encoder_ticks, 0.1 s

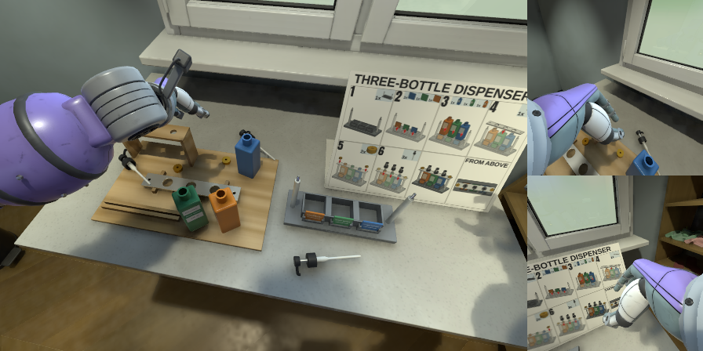R joints 27 21 52 122 44 -94 30, 406 -447 244, 45 45 -78, 71 -70 1, 31, tips 15 15 124, 15 78 125, 6 43 74, -10 40 66. L joints 68 50 -52 125 20 -83 118, 545 160 244, 45 -45 -77, -70 -71 0, 7, tips 15 -31 124, 16 -63 126, 6 -44 74, -10 -40 66. Torso joints 457. Base. Head 3 54. Camera 146 6 573, 58 3 -81, 5 -100 0
2350,2286,2642,3439,2552,976,2390,31,15,15,124,15,78,125,6,43,74,-10,40,66,2816,2613,1456,3469,2275,1105,3386,7,15,-31,124,16,-63,126,6,-44,74,-10,-40,66,457,0,0,2048,2082,2666

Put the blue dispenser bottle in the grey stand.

2350,2286,2642,3439,2552,975,2390,30,15,15,124,15,78,125,6,43,74,-10,40,66,2816,2614,1456,3469,2275,1105,3386,7,15,-31,124,15,-63,126,6,-44,74,-10,-40,65,457,15,-25,2049,2080,2665
